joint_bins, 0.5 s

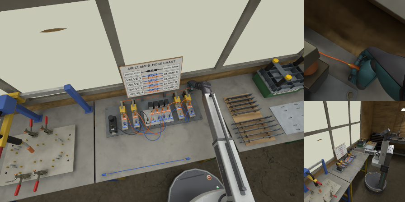R joints 9 83 319 21 -50 -16, 943 -61 -5, -1 21 -98, 100 3 0, 0, tips 18 36 103, 19 59 104, 7 33 81, -8 30 73, -17 31 64. Torso joints 633. Base. Camera 268 385 1165, 47 -7 -88, -19 -98 -2

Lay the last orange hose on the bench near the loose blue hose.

128 130 125 127 126 129 1 128 130 127 128 126 127 128 127 123 128 127 124 128 127 125 128 128 128 128
